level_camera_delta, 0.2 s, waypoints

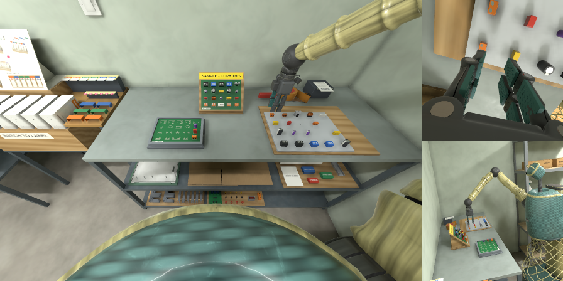R 324 452 618, 0 100 0, 0 0 -100, 32. Base. Camera 554, 0 76 65, 100 0 0

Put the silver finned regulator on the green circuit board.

R550499509500500500500 B500500500
